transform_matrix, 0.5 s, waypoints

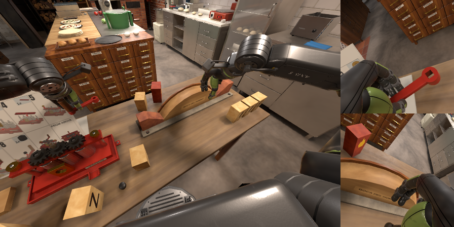R 440 -266 1007, 0 0 -100, 100 0 0, 38, tips 15 20 125, 24 73 125, 7 73 125, -10 40 66, -22 39 59. L 515 281 973, 1 0 -100, -82 -58 -1, 11, tips 16 -38 123, 22 -64 125, 4 -63 123, -13 -71 122, -27 -73 109. Base. Camera 98 -18 1317, 64 -15 -76, -23 -97 0
right matrix: -0.003 1.000 0.000 0.440 1.000 0.003 0.000 -0.266 0.000 0.000 -1.000 1.007; gripper: 0.038; thumb: 0.015 0.020 0.125; index: 0.024 0.073 0.125; middle: 0.007 0.073 0.125; ring: -0.010 0.040 0.066; little: -0.022 0.039 0.059
left matrix: 0.578 -0.816 0.007 0.515 -0.816 -0.578 0.005 0.281 0.000 -0.008 -1.000 0.973; gripper: 0.011; thumb: 0.016 -0.038 0.123; index: 0.022 -0.064 0.125; middle: 0.004 -0.063 0.123; ring: -0.013 -0.071 0.122; little: -0.027 -0.073 0.109
base: 0.000 0.000 0.000

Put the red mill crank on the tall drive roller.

right matrix: -0.003 1.000 0.001 0.440 1.000 0.003 -0.001 -0.266 -0.001 0.001 -1.000 1.007; thumb: 0.015 0.020 0.124; middle: 0.006 0.072 0.124; little: -0.021 0.039 0.060
left matrix: 0.029 -1.000 -0.003 0.488 -1.000 -0.029 0.008 0.305 -0.008 0.003 -1.000 0.982; gripper: 0.000; thumb: 0.016 -0.052 0.118; index: 0.022 -0.057 0.123; middle: 0.005 -0.057 0.121
